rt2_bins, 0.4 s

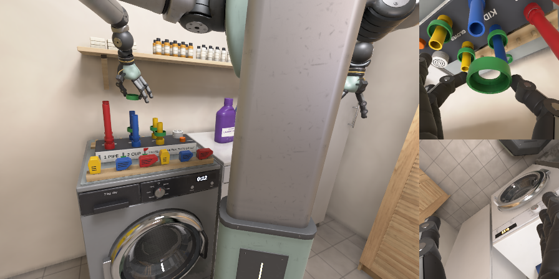R 325 -351 302, 0 0 -100, 0 100 0, 126, tips 0 -75 145, 23 74 147, 0 74 147, -23 74 147. L 308 576 309, 39 9 -92, -1 100 10, 51, tips 0 35 145, 23 -78 145, 0 -34 146, -23 -78 145. Base. Camera -567 105 409, 95 11 -30, 14 -99 6

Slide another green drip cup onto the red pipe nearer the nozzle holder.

0 128 128 128 128 128 128 0 128 128 128 128 128 128 128 128 128 128 128 128 83 178 123 113 137 96 181 128 128 128 128 128 128 128 128 128 128 128 128 128 128 128
